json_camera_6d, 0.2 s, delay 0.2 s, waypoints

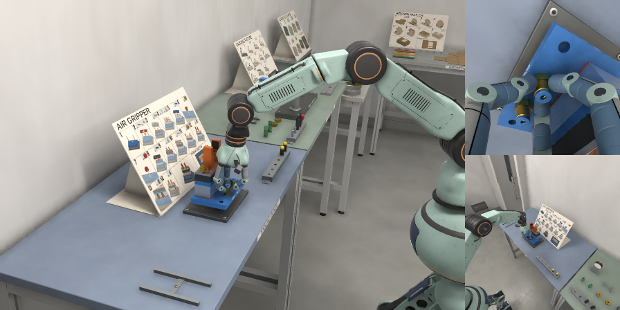R -14 95 1478, -14 87 47, -93 -28 25, 15, tips 0 -15 146, 13 8 146, -14 8 148. Base. Camera 768, 3 -91 -41
{"arm": {"position": [-0.014, 0.095, 1.478], "rotation": [-0.348, 0.405, -0.845, -0.927, -0.281, 0.247], "gripper": 0.015, "thumb": [0.000, -0.015, 0.146], "index": [0.013, 0.008, 0.146], "middle": [-0.014, 0.008, 0.148]}, "base": [0.000, 0.000, 0.000]}

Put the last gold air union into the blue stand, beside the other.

{"arm": {"position": [-0.013, 0.095, 1.478], "rotation": [-0.348, 0.403, -0.846, -0.927, -0.280, 0.248], "gripper": 0.040, "thumb": [0.000, -0.029, 0.146], "index": [0.024, 0.014, 0.146], "middle": [-0.025, 0.014, 0.146]}, "base": [0.000, 0.000, -0.001]}
